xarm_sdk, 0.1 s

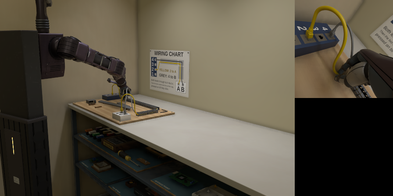R 650 -33 880, -1 8 -100, 100 7 0, 0, tips 18 32 105, 17 49 106, 6 36 63, -8 34 55, -18 33 50. Base. Camera -911 -1291 1287, 81 55 -20, 56 -83 0
arm.set_servo_cartesian([650.3, -32.6, 880.1, -180.0, -4.8, 94.2])
arm.set_gripper_position(0)
arm.move_thumb(17.7, 32.0, 104.7)
arm.move_index(17.2, 48.8, 106.3)
arm.move_middle(5.6, 36.3, 62.5)
arm.move_ring(-8.4, 34.2, 54.9)
arm.move_little(-17.9, 33.0, 49.7)
base.move(0.0, 0.0, 0.0)

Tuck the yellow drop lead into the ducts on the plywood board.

arm.set_servo_cartesian([649.6, -32.5, 880.0, -179.9, -4.9, 94.2])
arm.move_thumb(17.7, 31.9, 104.8)
arm.move_index(17.2, 46.0, 104.7)
arm.move_middle(5.6, 36.4, 62.0)
arm.move_ring(-8.4, 34.2, 55.0)
arm.move_little(-17.4, 33.3, 49.3)
